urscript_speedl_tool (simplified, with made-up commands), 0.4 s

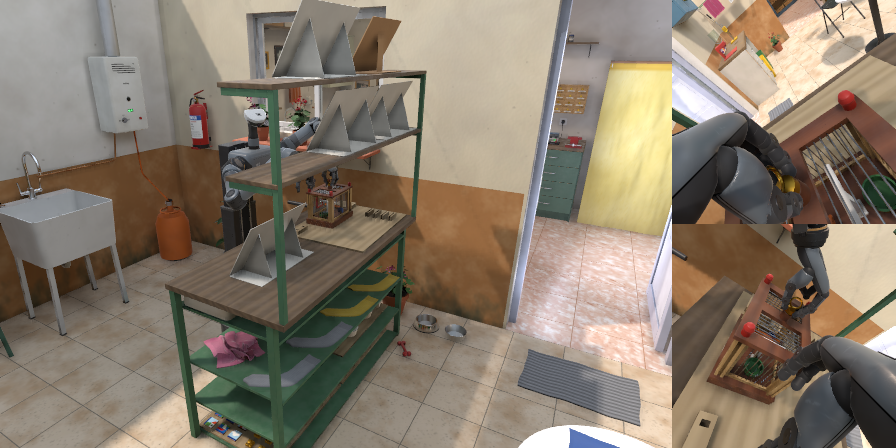R -171 683 2302, -1 100 0, 69 0 73, 70, tips 16 3 124, 27 90 125, 6 90 125, -13 40 66. L -35 714 2510, 0 100 1, -91 0 41, 15, tips 17 -29 123, 25 -60 124, 6 -61 124, -14 -43 56. Base. Camera 1857, 0 36 93, 100 0 0

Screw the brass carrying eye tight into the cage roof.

right: speedl(in_tool([0.000, 0.000, 0.000, 0.00, 0.00, 0.00]), a=5)
right: rq_move(69)
right: set_thumb([0.000, 0.000, 0.000])
right: set_index([0.000, 0.000, 0.000])
right: set_middle([0.000, 0.000, 0.000])
right: set_ring([0.000, 0.000, 0.000])
left: speedl(in_tool([0.001, 0.003, -0.001, 0.01, 0.00, 1.19]), a=5)
left: rq_move(254)
left: set_thumb([-0.002, 0.020, 0.009])
left: set_index([0.001, -0.012, 0.006])
left: set_middle([0.000, -0.009, 0.004])
left: set_ring([0.000, 0.000, 0.000])
set_base([0.000, 0.000, 0.000])
